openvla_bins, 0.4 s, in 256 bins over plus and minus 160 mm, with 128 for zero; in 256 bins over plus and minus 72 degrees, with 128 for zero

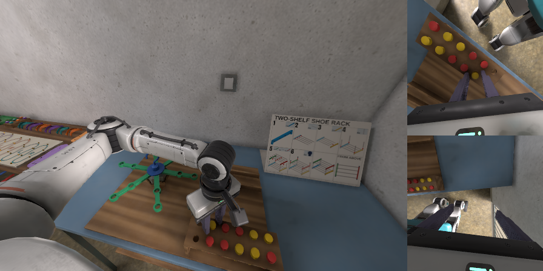R 393 203 114, 0 84 55, 90 24 -37, 128. L 26 264 407, 0 84 55, -84 30 -46, 36. Base. Camera 553, 0 -84 -55

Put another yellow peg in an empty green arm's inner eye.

128 128 128 128 128 128 255 128 127 128 128 128 128 0 128 128 128
